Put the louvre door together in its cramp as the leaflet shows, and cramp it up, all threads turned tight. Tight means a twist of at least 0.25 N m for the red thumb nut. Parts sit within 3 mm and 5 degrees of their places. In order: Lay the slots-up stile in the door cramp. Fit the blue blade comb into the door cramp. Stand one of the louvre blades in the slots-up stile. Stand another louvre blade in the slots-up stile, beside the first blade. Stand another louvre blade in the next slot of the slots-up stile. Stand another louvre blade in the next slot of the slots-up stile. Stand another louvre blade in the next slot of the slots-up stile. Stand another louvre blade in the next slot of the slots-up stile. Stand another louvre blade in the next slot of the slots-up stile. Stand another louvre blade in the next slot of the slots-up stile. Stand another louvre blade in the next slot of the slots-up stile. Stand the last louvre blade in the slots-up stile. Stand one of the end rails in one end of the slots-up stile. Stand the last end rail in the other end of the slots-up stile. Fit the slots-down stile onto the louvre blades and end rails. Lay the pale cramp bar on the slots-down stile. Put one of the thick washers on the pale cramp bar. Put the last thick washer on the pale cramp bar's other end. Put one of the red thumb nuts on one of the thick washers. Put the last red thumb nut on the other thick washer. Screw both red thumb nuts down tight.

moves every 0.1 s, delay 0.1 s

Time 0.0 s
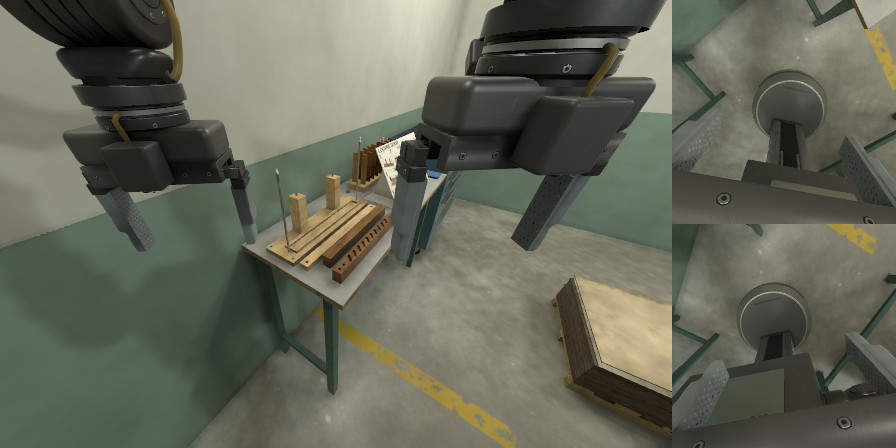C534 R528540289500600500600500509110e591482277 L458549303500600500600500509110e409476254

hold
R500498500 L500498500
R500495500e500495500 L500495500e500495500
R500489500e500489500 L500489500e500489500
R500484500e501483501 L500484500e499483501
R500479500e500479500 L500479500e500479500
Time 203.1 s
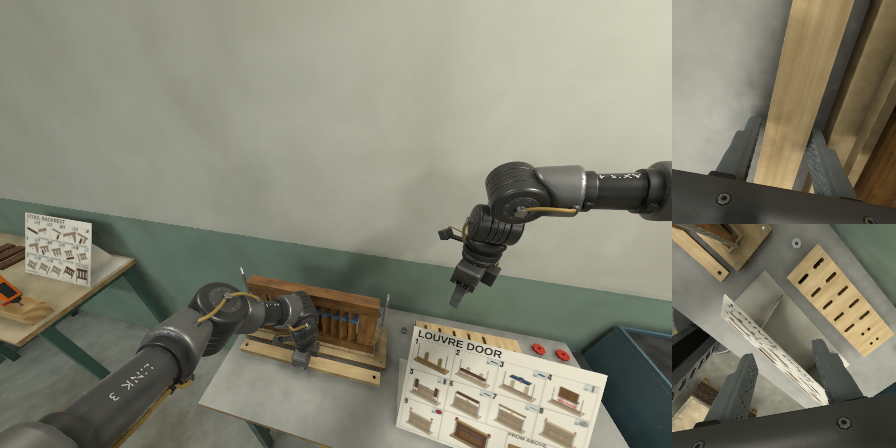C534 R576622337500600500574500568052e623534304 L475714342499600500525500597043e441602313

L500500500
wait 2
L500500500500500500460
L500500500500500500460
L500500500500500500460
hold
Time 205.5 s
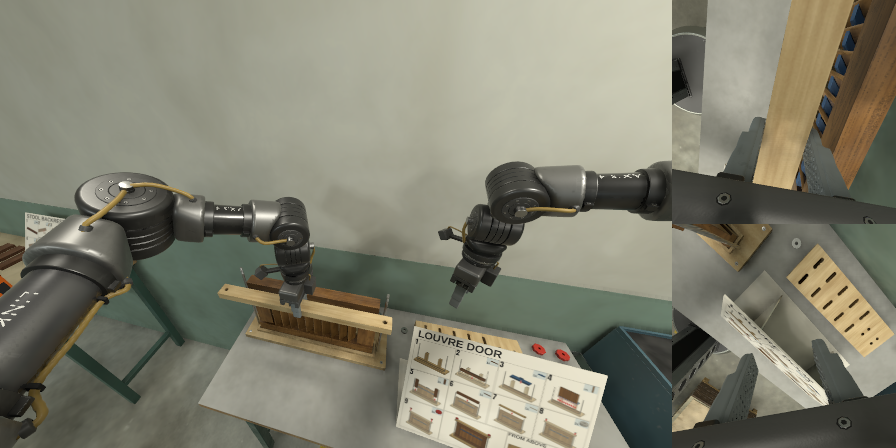C534 R576623337500600500574500568052e623534304 L476640346499600500525500597036e425550320

L511459543e538474495
L510482539e536494498
L507502526
L502510512
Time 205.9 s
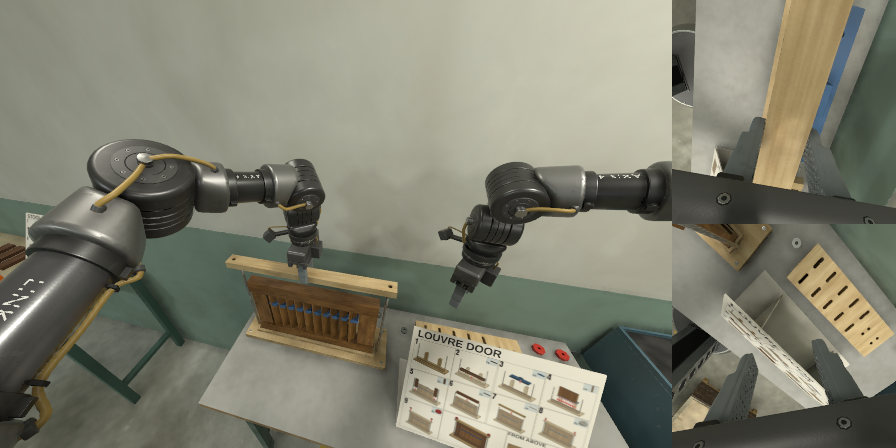C534 R576623337500600500574500568052e623534305 L480626361499600500525501597036e437539318

L500508503
hold
hold
L500499499
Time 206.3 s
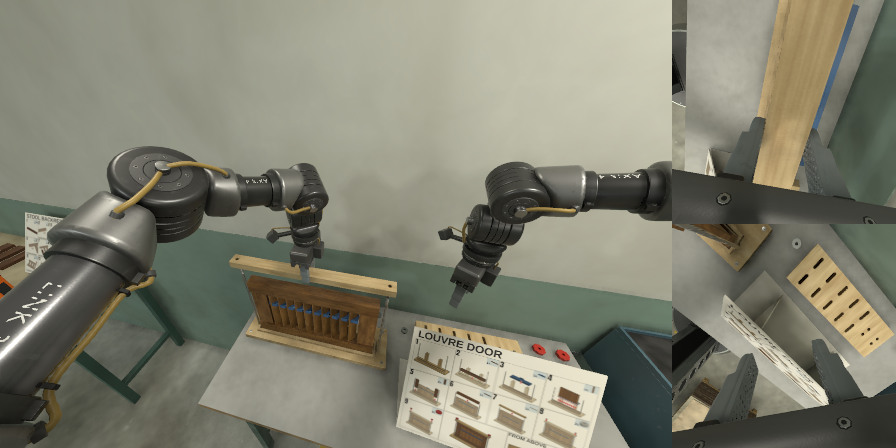C534 R576622337500600500574500568052e623534304 L481629363499600500525500597036e441541318

L500500500
L500505501
L500510501
L500512500
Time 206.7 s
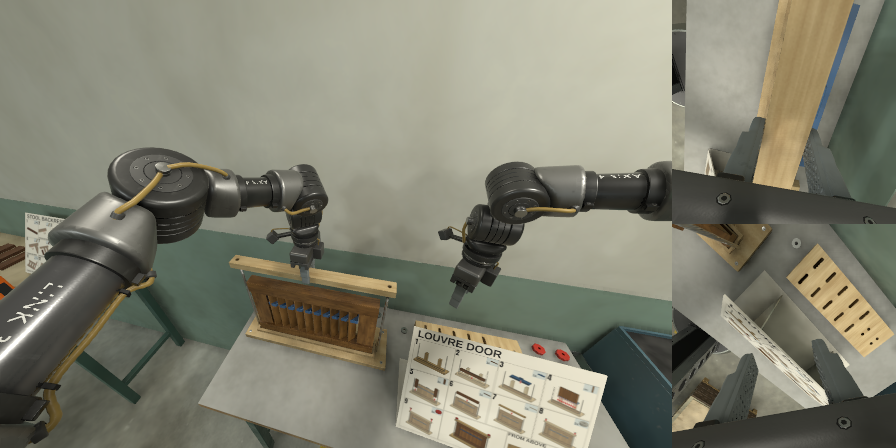C534 R576623337500600500574500568052e623534304 L480630363499600500525500597036e440542318

L500511499
L500511499
L500513499
L500516500
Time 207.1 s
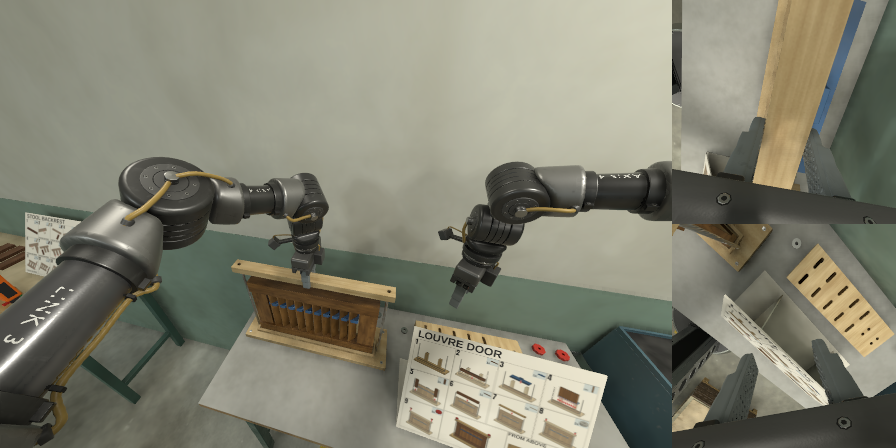C534 R576623337500600500574500568052e623534304 L481635363499600500525500597036e441545319

L500519500
L500520500
L500518500
L500511499
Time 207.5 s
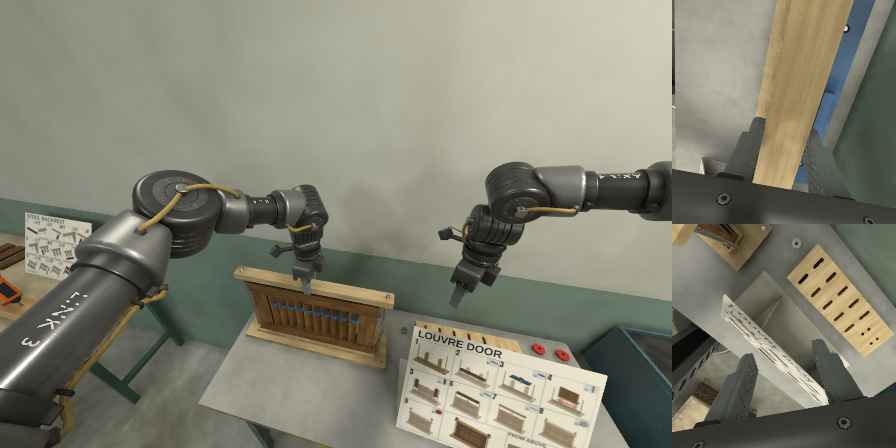C534 R576623337500600500574500568052e623534304 L481643363499600500525500597036e442550320

hold
L500501499
hold
hold
L500502500500500500518
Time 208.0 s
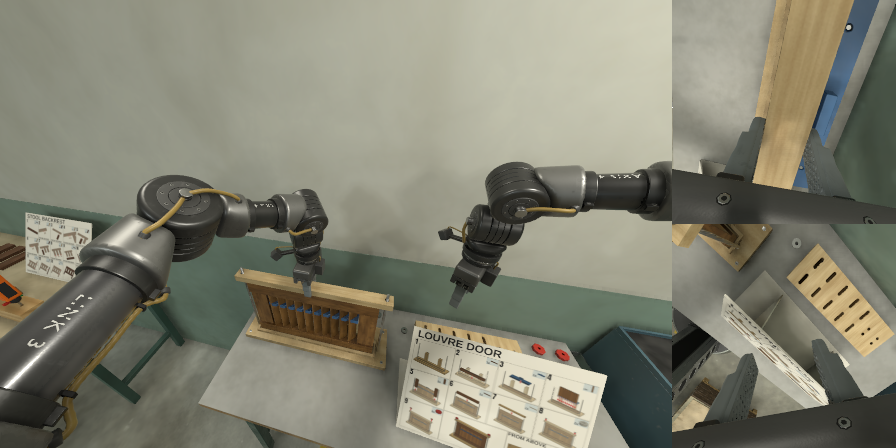C534 R576623337500600500574500568052e623534305 L481644363499600500525500597036e442552320

hold
hold
hold
L500493499
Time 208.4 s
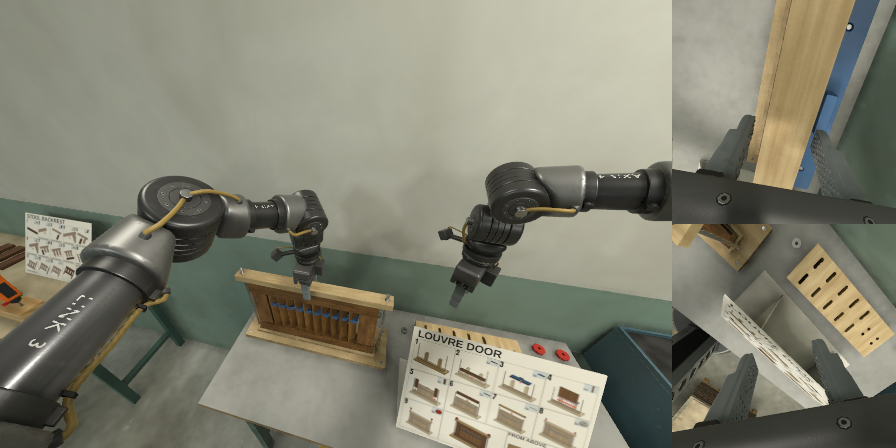C534 R576623337500600500574500568052e623534304 L481645363499600500525500597054e442552320

L500481499
L497470499
L493466497
L481467490
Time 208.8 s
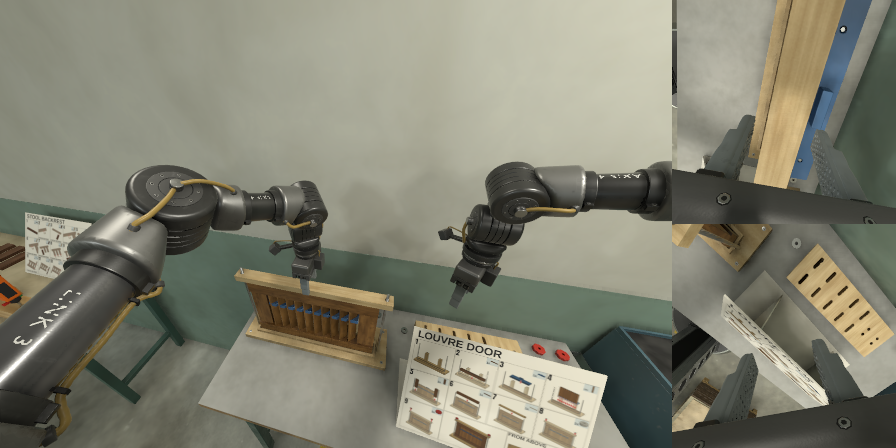C534 R576623337500600500574500568052e623534304 L480638363499600501525500597054e441548320

L464470481
L448475473
L439483467
L436490464
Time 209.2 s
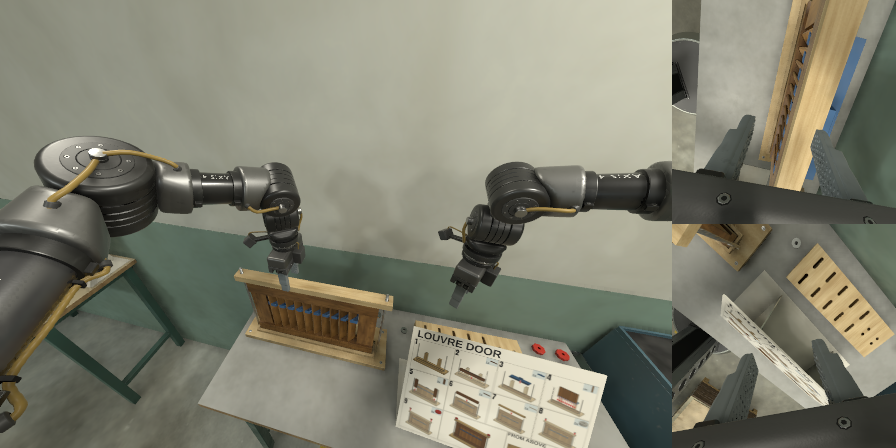C534 R576623337500600500574500568052e623534304 L466627355499600501525499597054e425538317

L436494463
L437496463
L437497463
L436497464499500500500
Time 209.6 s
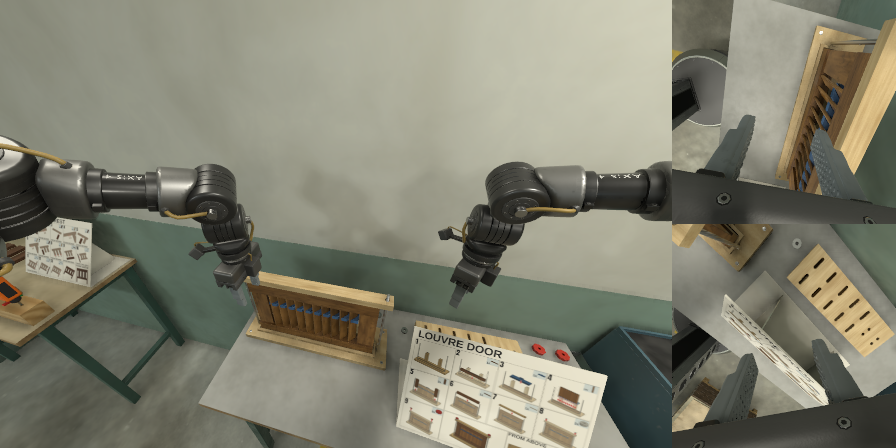C534 R576623337500600500574500568052e623534304 L442624342500600501525499597054e398534310

L435497465
L435498465e444499456
L437498466e449500454
L445498470499500500500e458502457
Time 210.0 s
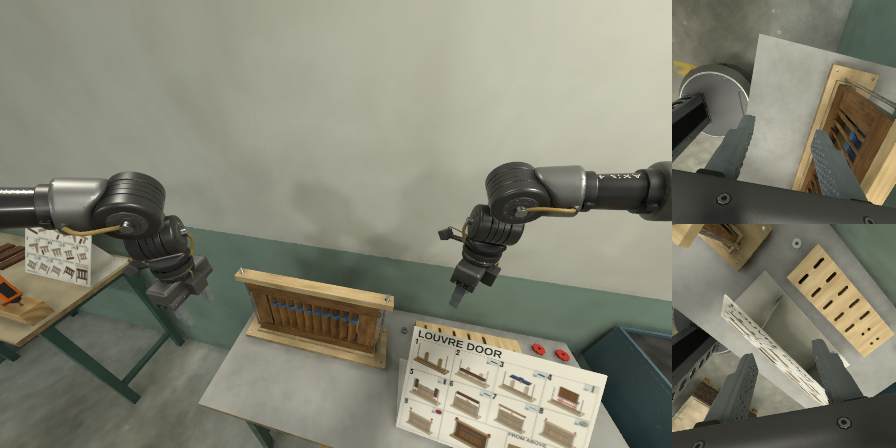C534 R576623337500600500574500568052e623534304 L417623329500600501525499597054e374534295

L458498477e468504465
L474499485e481503478
L488499494
hold
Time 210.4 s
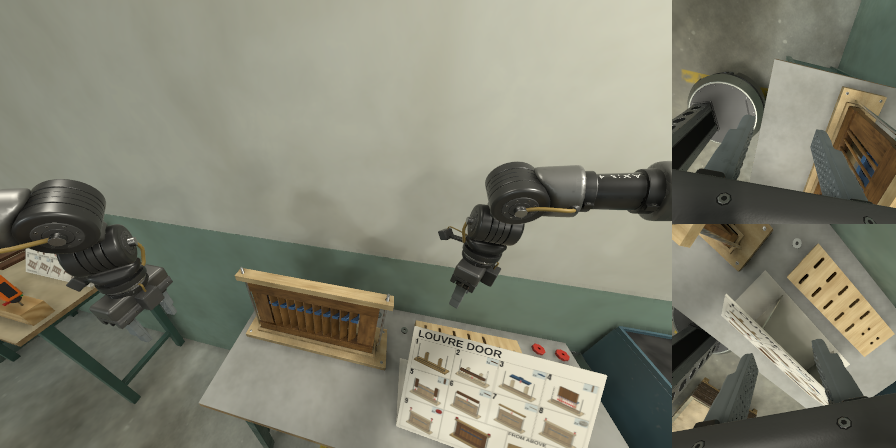C534 R576622337500600500574500568052e623535305 L402623322500600500525499597054e361535282

hold
hold
B500500501
B500500510
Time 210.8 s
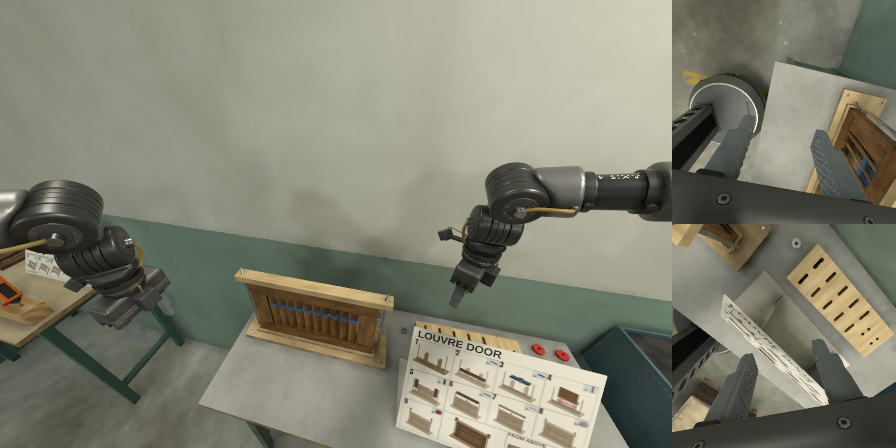C534 R576623337500600500574500568052e623535304 L401623321500600500525500597054e360535281

B500500526
L499500499 B500500544
R497499501 L497501499 B500500557
B500500564
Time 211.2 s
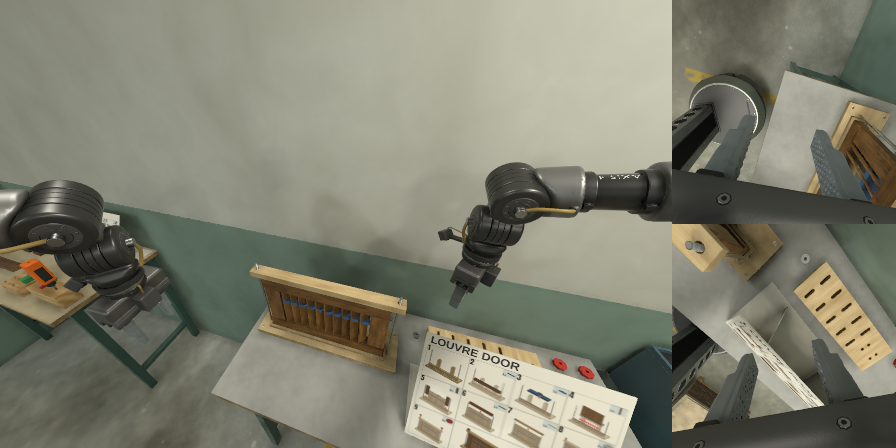C534 R575623337500600500574500568052e624535302 L401623321499600500525500597054e361535284

R497499500 B500500566
R499500499 B500500561
B500500550
B500500534
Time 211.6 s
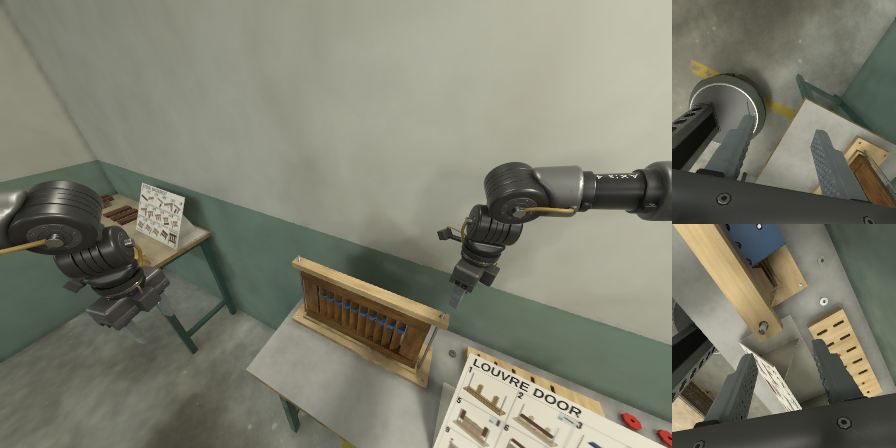C534 R576623338501600500574500568052e625534302 L401623321500600500525500597054e362535283

B500500516
R504500499 L503499501
hold
hold
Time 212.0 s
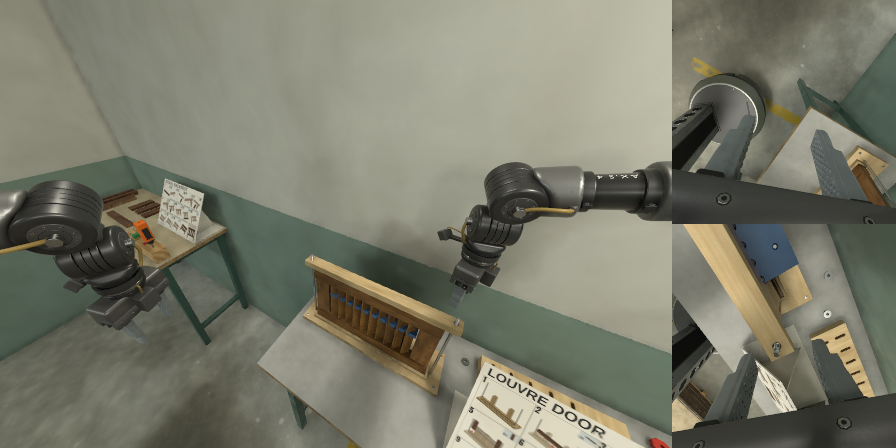C534 R576623337500600500574500568052e623535305 L401623321500600500525500597054e360535281

hold
hold
R508508503500499500494
R520518507
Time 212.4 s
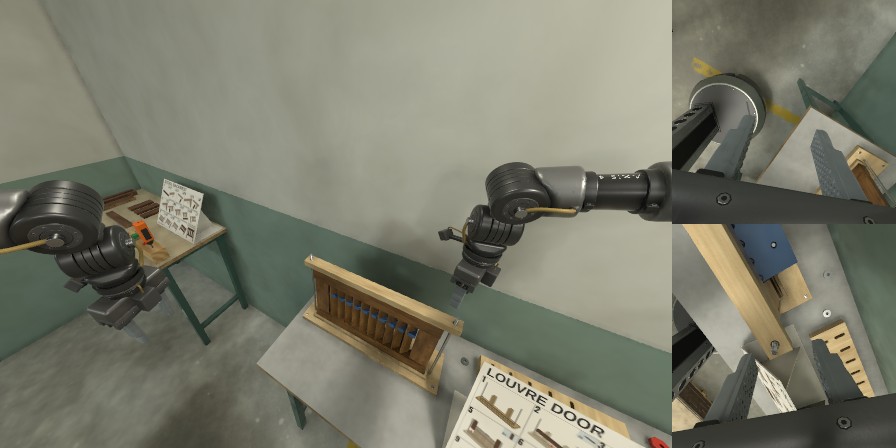C534 R576623337500600500573500568052e623535304 L401623322500600500525500597054e360535281

R534532510500498500500
R541541513500497500500
R543551511500496500500
R538556509501496500500
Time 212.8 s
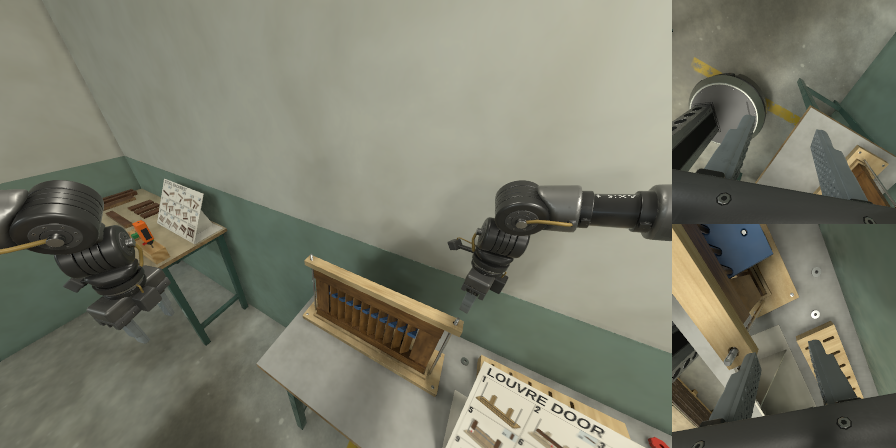C534 R590638342500600499571501571046e629545302 L401623321500600500525500597054e360535281

R531561504501495500500
R524564500501494500500e508543498
R521566497501492499500e505546499
R521567497501492499500
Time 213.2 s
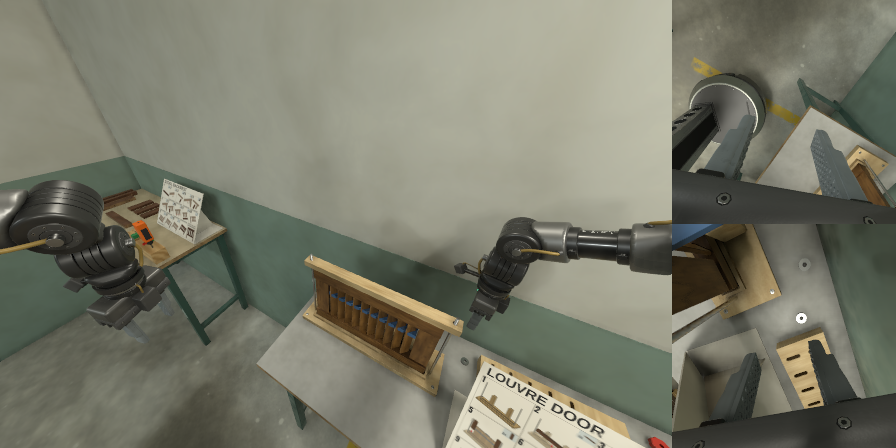C534 R600659342500600499566500575046e632556302 L401623321500600500525500597054e360535281

R521567498501491500500e499543500
R520567499501492500500e496543500
R517564499501493500500e493540501
R514559500501494500500e488536505
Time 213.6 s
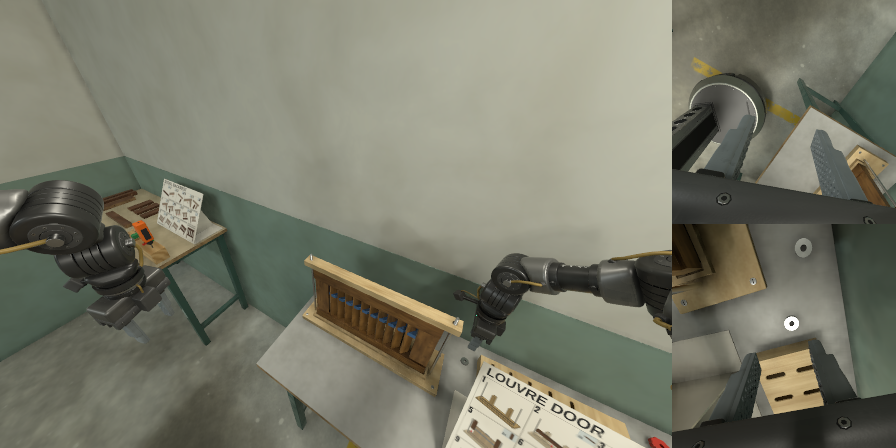C534 R608685341501600499557500582046e632573302 L401623321500600500525500597054e360535281

R508547500
R503535500
R499519500
R499507500
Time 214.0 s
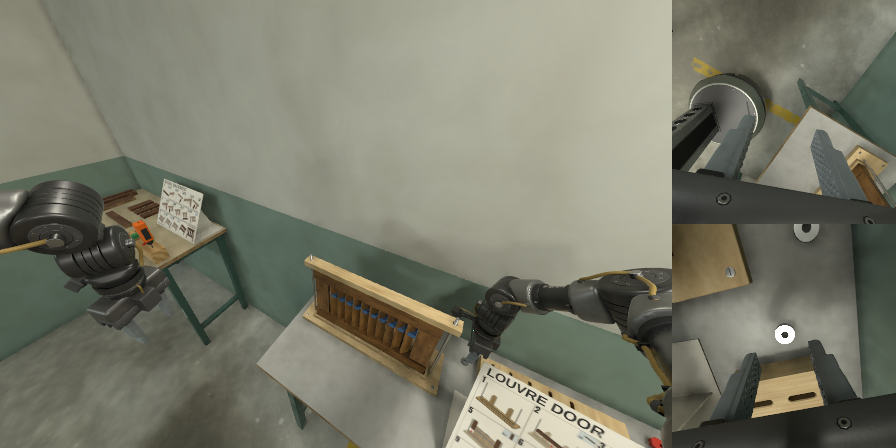C534 R611702341501600500554500584046e627585303 L401623321500600500525500597054e360535281

hold
hold
hold
R500509501
R501519501
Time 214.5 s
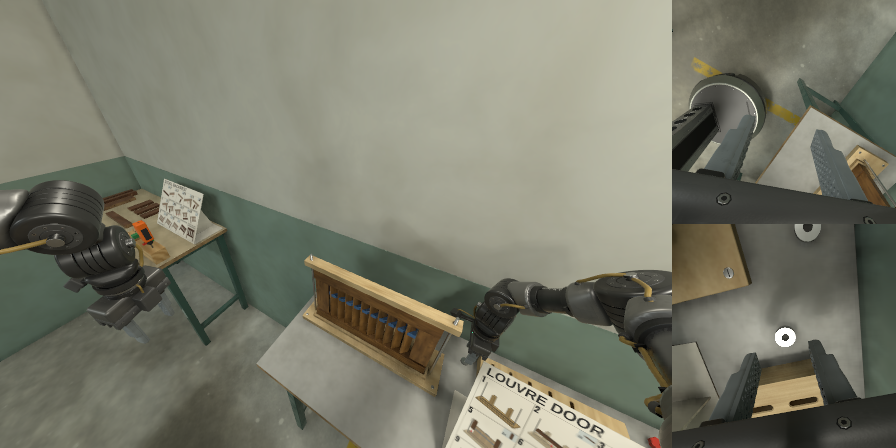C534 R611703341501600500554499584046e627586304 L401623322500600500525500597054e360535281

R501526500
R501526500
R500522500
R500516500
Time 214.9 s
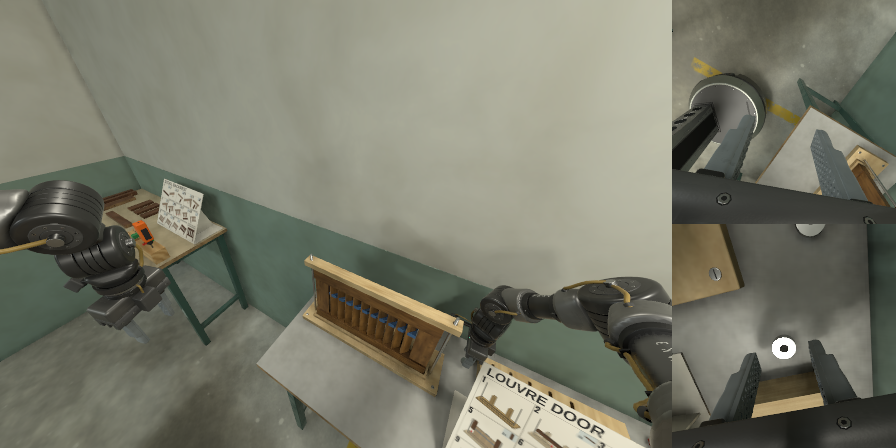C534 R611711341501600500554500584046e623592305 L401623321500600500525500597054e360535281

R499508500
hold
R500500500
hold
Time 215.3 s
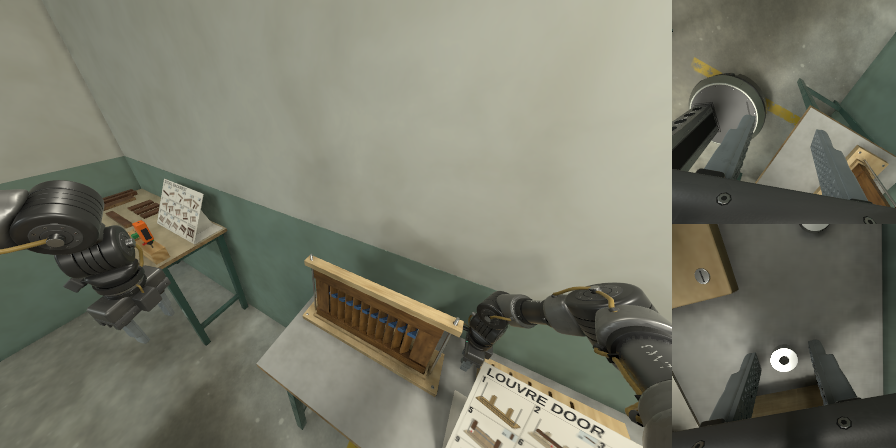C534 R611715341501600500554499584046e621596305 L401623321500600500525500597054e360535281

hold
R500500500500500500460
R500500500500500500460
R500500500500500500460
R500500500500500500461
hold
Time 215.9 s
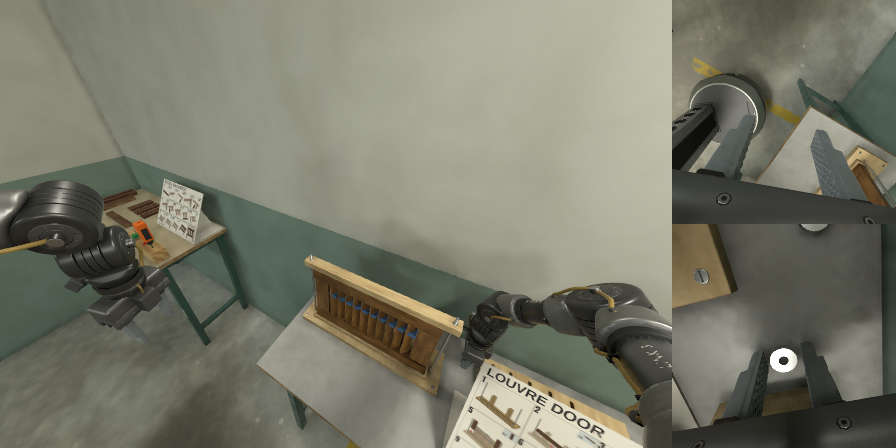C534 R611715342501600500554499584025e621596305 L401623321500600500525500597054e360535281

hold
R500492499
R500479499
R499461498e519469495
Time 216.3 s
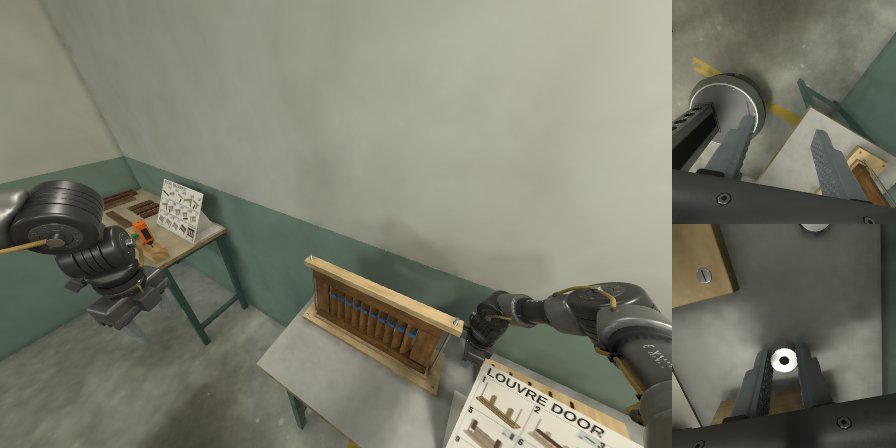C534 R611714341501600500554499584023e621595305 L401623321500600500525500597054e360535281

R497444496e523458494
R493432492
R489427488
R486428485
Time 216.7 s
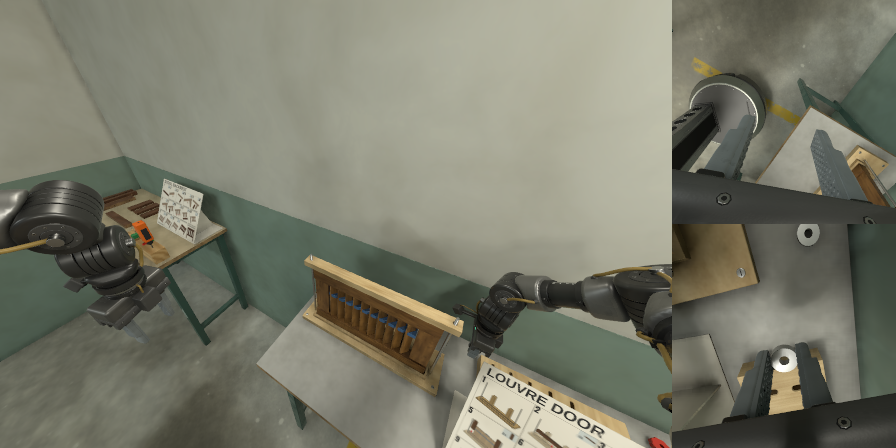C534 R610692340501600501554499584023e630581302 L401623321500600500525500597054e360535281

R483428485e518461484
R479430485e512463488
R475431486e505465494
R471431488
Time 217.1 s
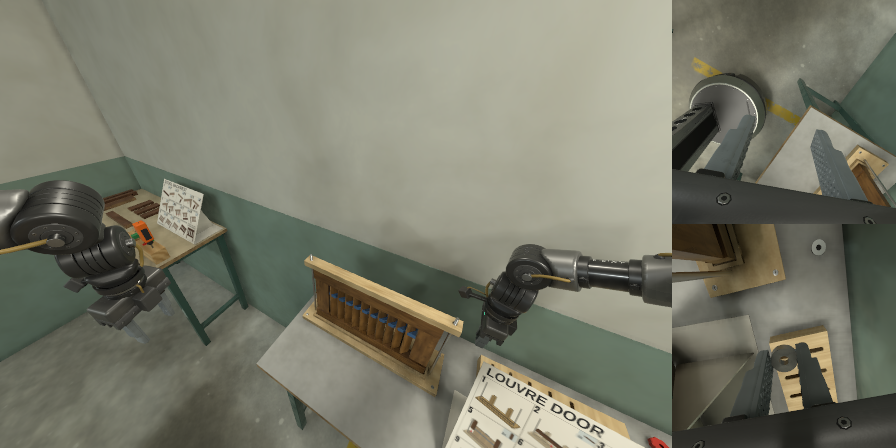C534 R602665334501600501554499584023e637566295 L401623322500600500525500597054e360535281

R468432490e496464503
R465433493e486456510
R463435495e479448513
R461443498e474448515
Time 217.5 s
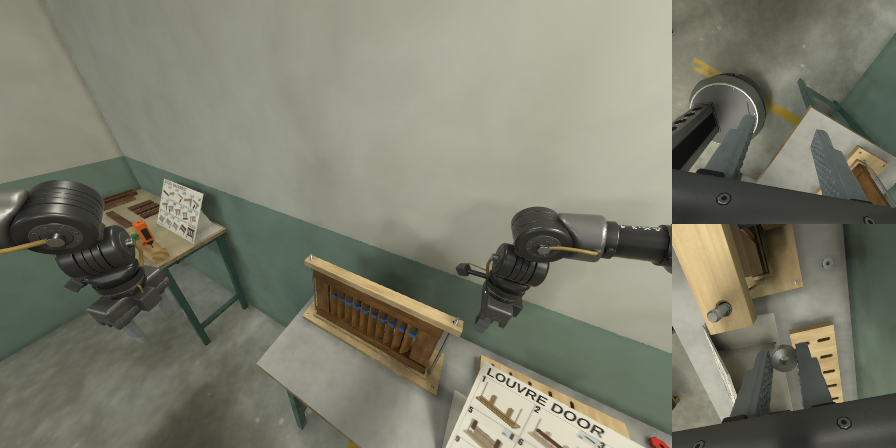C534 R590639331500600501554499584023e636552296 L401623322500600500525500597054e360535281

R461456500e470455516
R467475501e473470515
R479493501
R491504501500500500500
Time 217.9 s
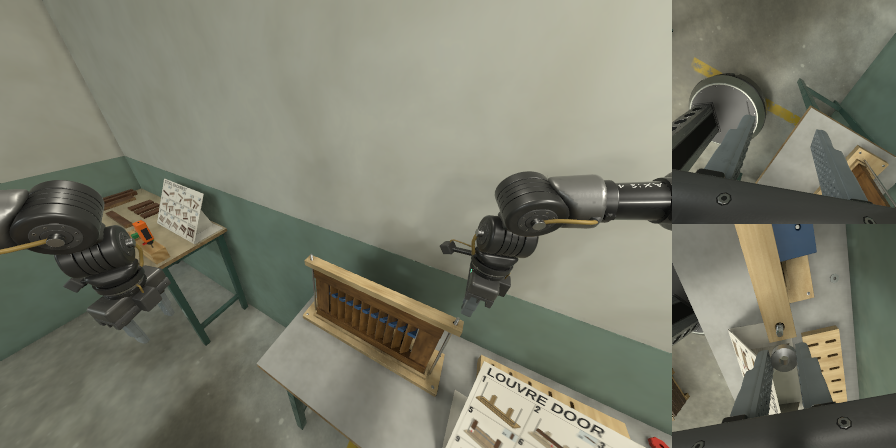C534 R577624331501600501554499584023e627535302 L402623322500600500525500597054e361535281

R498505500
hold
hold
hold
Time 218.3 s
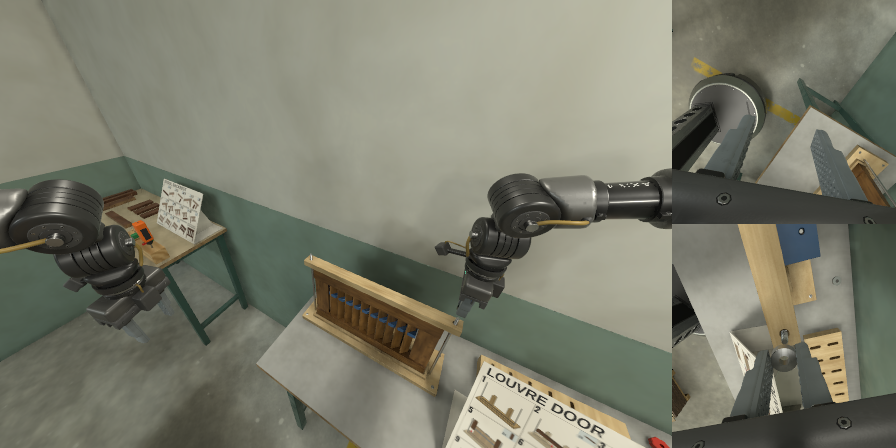C534 R575625331501600501554499584023e624535303 L401623321500600500525500597054e360535281

hold
hold
R501509501
R501517501
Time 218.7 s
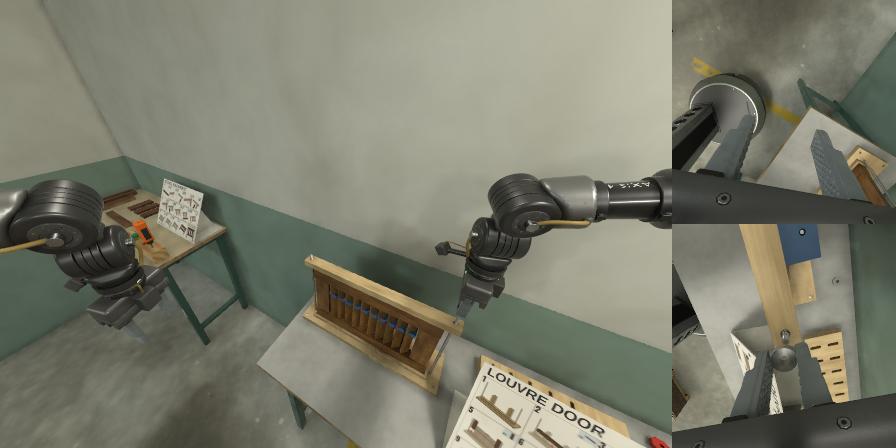C534 R575625331501600501554499584023e625535303 L401623321500600500525500597054e360535281

R501520501
R500517501
R500514500
R500512500
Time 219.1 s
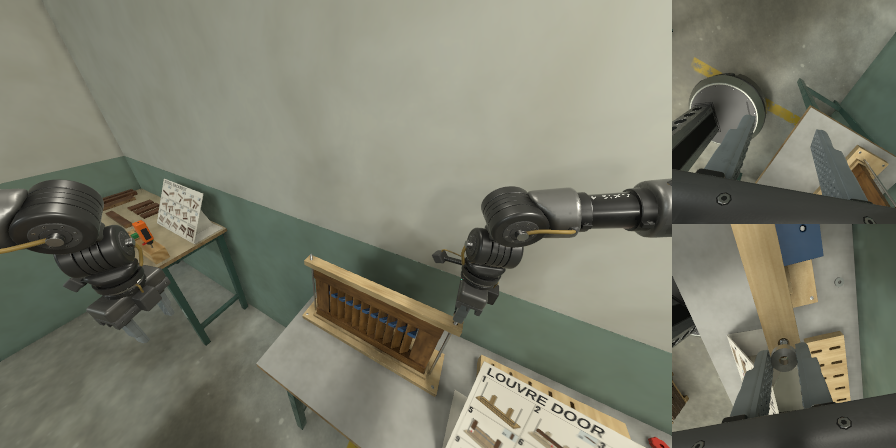C534 R575633331501600500554499584023e624539305 L401623321500600500525500597054e360535281

R500511499
R500511500
R500512500
R500511501
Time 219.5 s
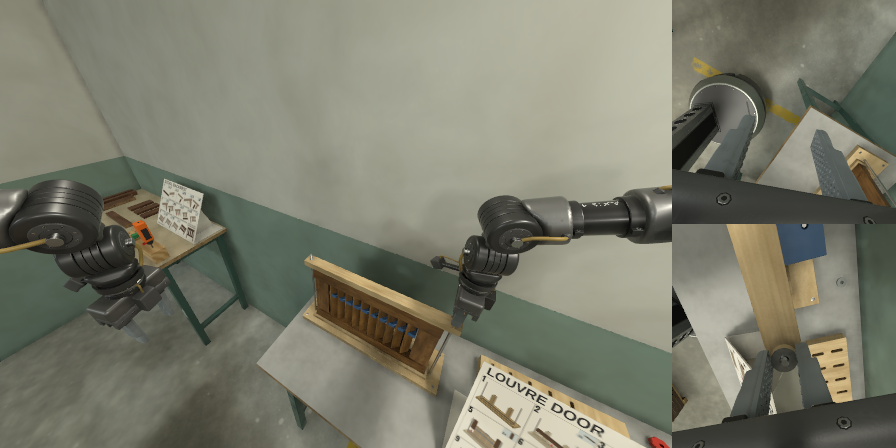C534 R576637332501600501554499584023e624542306 L401623322500600500525500597054e360535281

R499507500
hold
hold
hold
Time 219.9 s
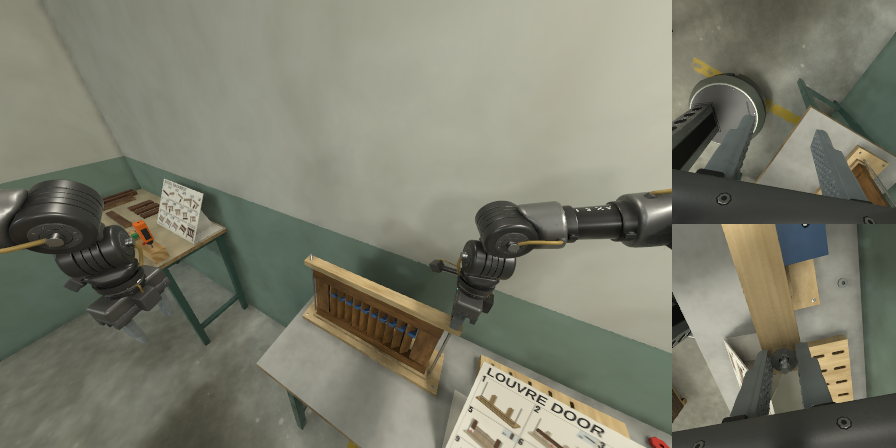C534 R576639332501600501554499584023e624544307 L401623322500600500525500597054e360535281

hold
R500501500499500500523
hold
hold
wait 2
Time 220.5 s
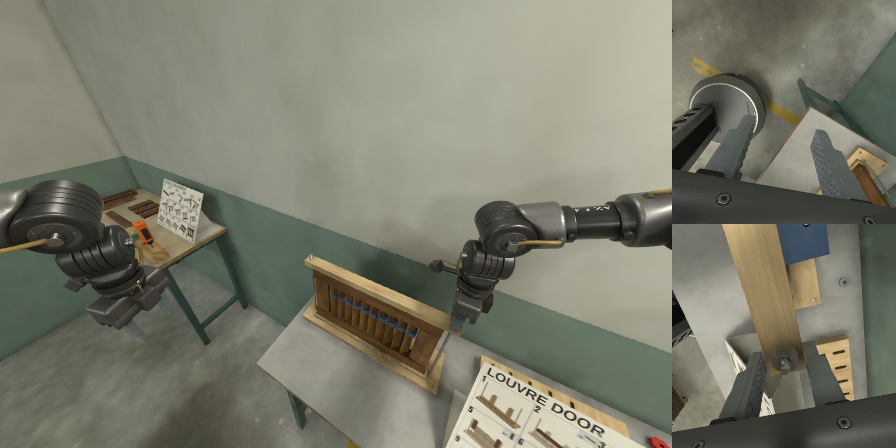C534 R576640331501600500554499584042e624544307 L401623321500600500525500597054e360535281

hold
R500493500
R500482500
R501473501501504500500e502481492
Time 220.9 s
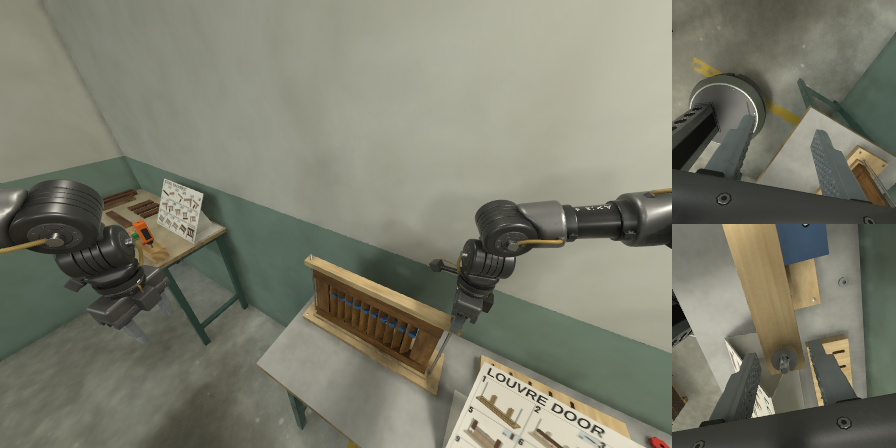C534 R576638332501600500554499584046e624544307 L401623321500600500525500597054e360535281

R503469503501510500500
R507472508501521500500
R512480515502533499500
R517496524504542499500
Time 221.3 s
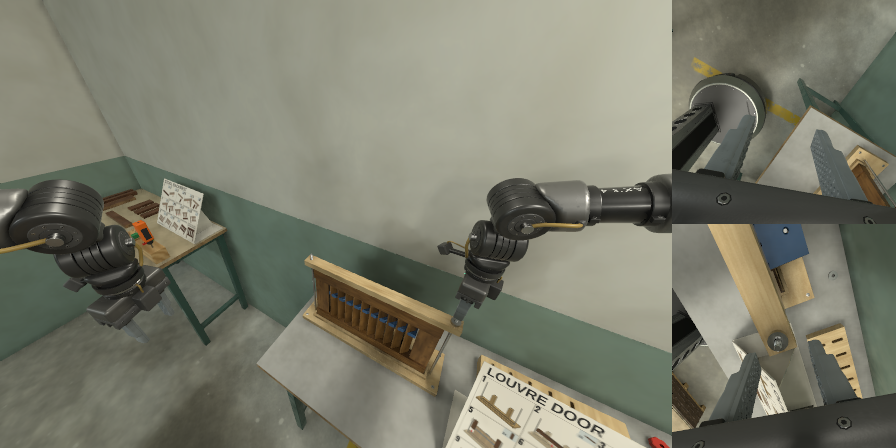C534 R578627334501600501569498573046e625537304 L401623322500600500525500597054e360535281

R520513534505545499500
R523529541505547500500e497518510
R524539542505548501500e494523513
R524546540506550501500
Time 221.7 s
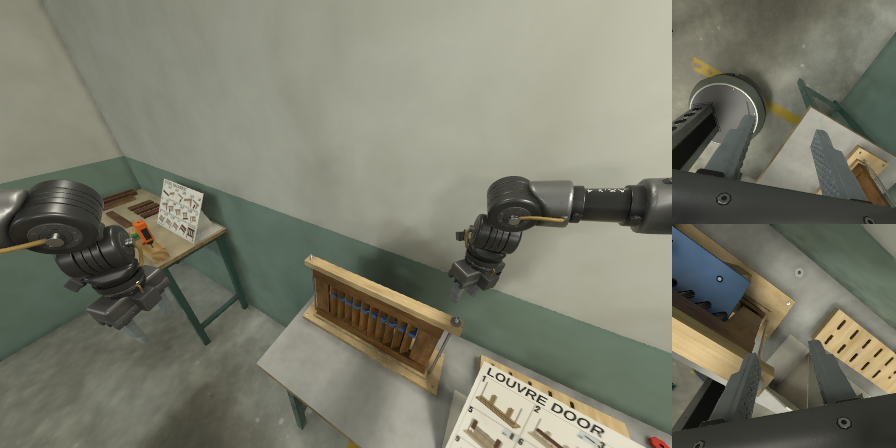C534 R585633346504600505598495521046e625541305 L401623322500600500525500597054e360535281

R523551537506549502500
R519556531506543502500e495545512
R515561525505532501500e494553511
R509563519504521500500e492553509 Le500499500
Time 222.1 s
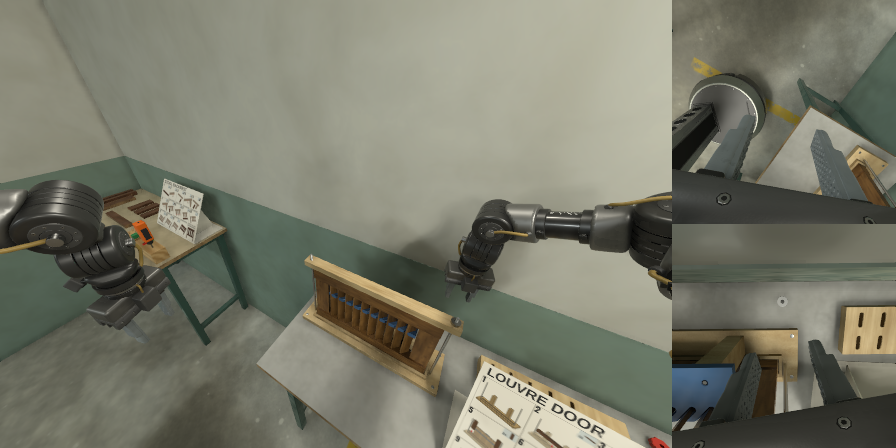C534 R594653360506599509592498460046e623553310 L401623321500600500525500597054e360535281

R505563513504512500500e492551505
R501562508503505500500e489548505
R500561504502502500500
R499560503
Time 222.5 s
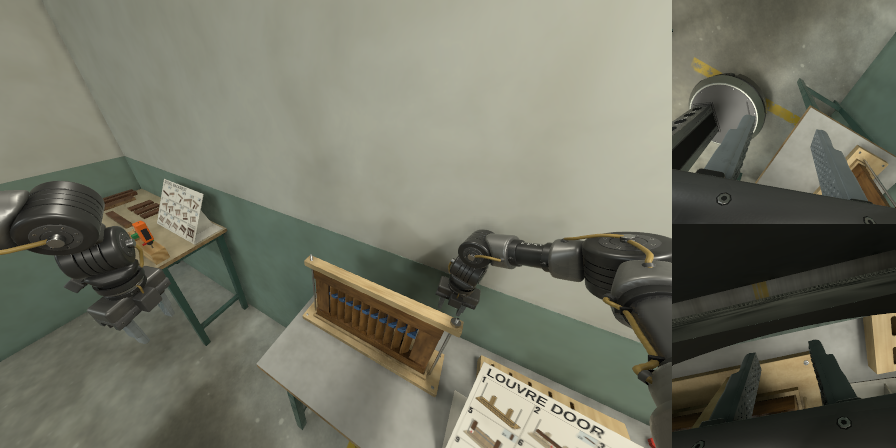C534 R596677364508599511584499446046e619573313 L401623321500600500525500597054e360535281

R500558502
R499551501e485538498
R499541500
R499526499
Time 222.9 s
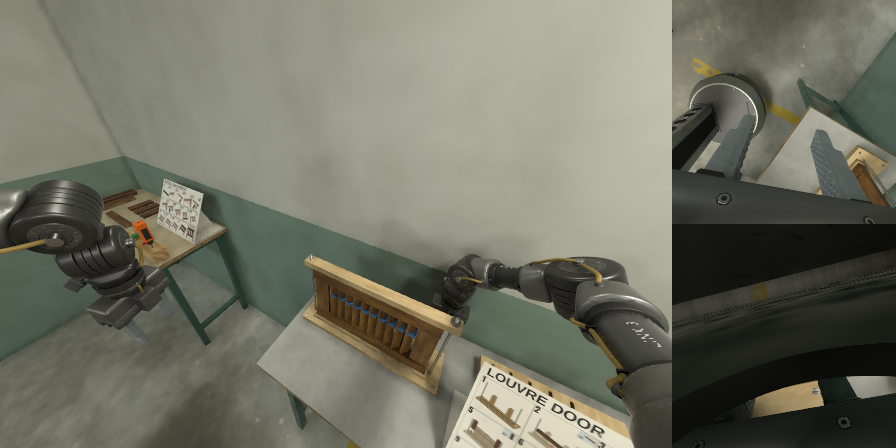C534 R596697365508599511584499446046e613588314 L401623321500600500525500597054e360535281

R499512499
hold
hold
R500500500
